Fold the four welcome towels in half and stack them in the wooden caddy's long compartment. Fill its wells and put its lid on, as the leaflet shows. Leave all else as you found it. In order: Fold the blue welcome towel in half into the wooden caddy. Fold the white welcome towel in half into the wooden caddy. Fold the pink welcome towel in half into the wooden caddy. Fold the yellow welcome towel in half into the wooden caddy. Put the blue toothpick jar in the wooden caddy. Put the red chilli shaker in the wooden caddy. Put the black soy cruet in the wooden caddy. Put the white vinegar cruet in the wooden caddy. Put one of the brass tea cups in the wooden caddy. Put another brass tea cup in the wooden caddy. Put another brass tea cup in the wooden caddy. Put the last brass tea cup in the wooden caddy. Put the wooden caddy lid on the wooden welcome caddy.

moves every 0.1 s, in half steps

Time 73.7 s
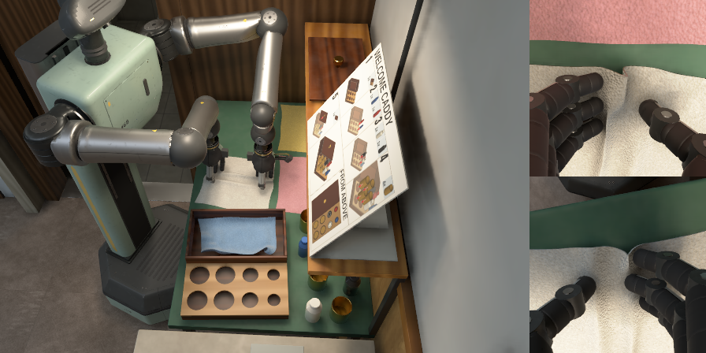C552 R449813497500600501512499599024t500472645i523521647m500513647r477526647e446707431 L494813491501600502488502401030t500528645i523479646m500480647r477481647e498699550

Rt500505500i500494500m500495500 Lt500494499i500504500m500505500r500505500
Rt500505500i500494500m500495500r500498500 Lt500494499i500506500m500505500r500505500
Rt500506500i500494500m500495500 Lt500494500i500506500m500505500r500505500
Ri500494500m500495500 Lt500495500m500506500r500505500
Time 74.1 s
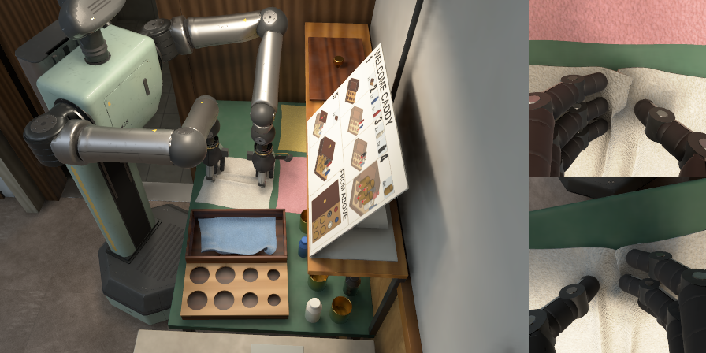C552 R449813497500600501512499599016t500475645i523516647m500508647r477525647e446707431 L494813492501600502488502401021t500523645i523482647m500484647r477486647e498699550

Rt500501499i500493499m500494499r500499499 Lt500495500i500506500m500506500r500505500
Ri500493499m500494499 Lt500494500i500501500m500506500r500505500
Ri500493499m500494499 Lt500494500i500501499m500507499r500506500
Ri500493499 Lt500494500m500502499r500506500
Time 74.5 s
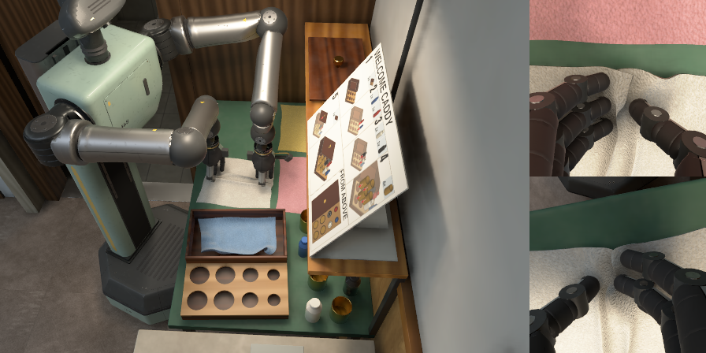C552 R449813497500600501512499599011t500475645i523511647m500504647r477524646e446707432 L494812492501600503488503401014t500518645i523484647m500486648r477490647e498699550

Ri500493499 Lt500494499r500506499
Rt500501500i500493499 Lt500493499r500507499
Rt500500501i500494499 Lr500503499
Ri500494499 Lt500494500
